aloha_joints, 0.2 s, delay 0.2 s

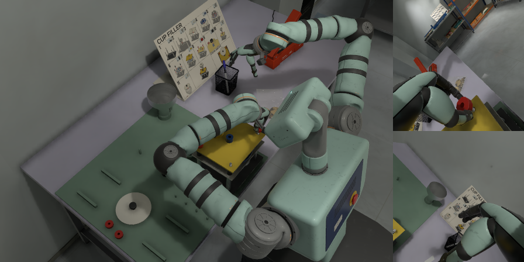R joints 150 93 -105 123 -111 89 -147, 475 -240 1096, 0 0 -100, 100 0 0, 81, tips 13 -10 103, 18 89 104, 3 90 105. L joints 113 28 -71 111 105 -64 40, 336 -157 958, 0 0 -100, 0 100 0, 13, tips 13 -20 104, 13 -55 106, 6 -38 53. Torso joints 150. Base. Camera -29 643 1993, 40 -49 -78, -78 -62 -1
[1.980, 0.491, -1.244, 1.944, 1.837, -1.110, 0.692, 0.16, 0.013, -0.020, 0.104, 0.013, -0.055, 0.106, 0.006, -0.038, 0.053, 2.625, 1.615, -1.826, 2.145, -1.944, 1.562, -2.560, 1.00, 0.013, -0.010, 0.103, 0.018, 0.089, 0.104, 0.003, 0.090, 0.105, 0.150, 0.000, 0.000, 0.000]

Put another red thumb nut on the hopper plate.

[1.973, 0.486, -1.257, 1.952, 1.813, -1.107, 0.702, 0.00, 0.014, -0.031, 0.102, 0.014, -0.045, 0.103, 0.006, -0.038, 0.053, 2.624, 1.615, -1.826, 2.145, -1.943, 1.562, -2.560, 1.00, 0.013, -0.010, 0.103, 0.018, 0.089, 0.104, 0.003, 0.090, 0.105, 0.150, 0.000, 0.000, 0.000]
